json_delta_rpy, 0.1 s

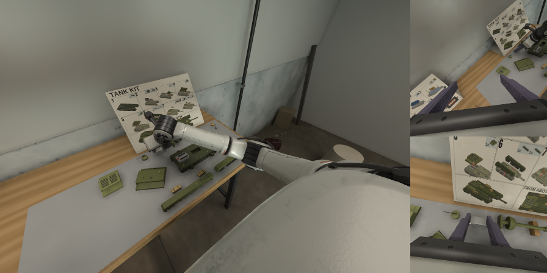R 636 -135 38, 58 5 -81, 8 -100 0, 47. L 466 295 351, 71 -23 -66, -50 -83 -25, 128. Base. Camera 138 -49 512, 61 -43 -67, -58 -81 0

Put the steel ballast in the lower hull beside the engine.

{"right": {"position": {"x": -3.7, "y": -4.4, "z": 13.3}, "grip": 0.31}}
